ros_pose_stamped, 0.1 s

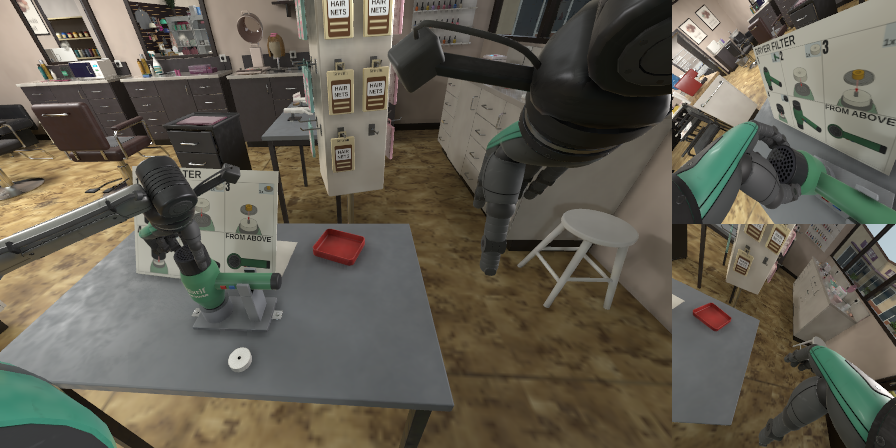R 425 -23 356, 0 0 -100, 100 0 0, 96, tips 15 -12 123, 21 106 124, 4 106 125, -13 107 122, -28 104 102. L 398 464 188, 0 0 -100, -30 -95 0, 50, tips 15 -13 125, 24 -77 125, 5 -78 125, -10 -43 56, -22 -42 51. Base. Camera 144 35 542, 74 33 -59, 37 -93 -5
right_pose: {position: {x: 0.4246, y: -0.0235, z: 0.3556}, orientation: {x: 0.707, y: 0.707, z: 0.000, w: 0.001}}
right_gripper: {position: 0.0960}
right_thumb: {thumb_x: 0.0150, thumb_y: -0.0120, thumb_z: 0.1231}
right_index: {index_x: 0.0211, index_y: 0.1056, index_z: 0.1242}
right_middle: {middle_x: 0.0040, middle_y: 0.1063, middle_z: 0.1253}
right_ring: {ring_x: -0.0125, ring_y: 0.1067, ring_z: 0.1216}
right_little: {little_x: -0.0281, little_y: 0.1044, little_z: 0.1022}
left_pose: {position: {x: 0.3984, y: 0.4637, z: 0.1875}, orientation: {x: -0.988, y: 0.151, z: 0.000, w: 0.000}}
left_gripper: {position: 0.0499}
left_thumb: {thumb_x: 0.0146, thumb_y: -0.0128, thumb_z: 0.1246}
left_index: {index_x: 0.0242, index_y: -0.0770, index_z: 0.1250}
left_middle: {middle_x: 0.0053, middle_y: -0.0784, middle_z: 0.1252}
left_ring: {ring_x: -0.0099, ring_y: -0.0432, ring_z: 0.0558}
left_little: {little_x: -0.0217, little_y: -0.0416, little_z: 0.0506}
base: {forward: 0.0000, left: 0.0000, turn_left: 0.000}

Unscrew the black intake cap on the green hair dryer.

right_pose: {position: {x: 0.4251, y: -0.0244, z: 0.3555}, orientation: {x: 0.707, y: 0.707, z: 0.000, w: 0.000}}
left_pose: {position: {x: 0.3961, y: 0.4653, z: 0.1877}, orientation: {x: -1.000, y: -0.024, z: 0.004, w: 0.000}}
left_gripper: {position: 0.0351}
left_thumb: {thumb_x: 0.0196, thumb_y: -0.0507, thumb_z: 0.1145}
left_index: {index_x: 0.0219, index_y: -0.0570, index_z: 0.1205}
left_middle: {middle_x: 0.0054, middle_y: -0.0583, middle_z: 0.1193}
left_ring: {ring_x: -0.0103, ring_y: -0.0426, ring_z: 0.0560}
left_little: {little_x: -0.0213, little_y: -0.0416, little_z: 0.0506}
base: {forward: 0.0002, left: -0.0002, turn_left: -0.001}
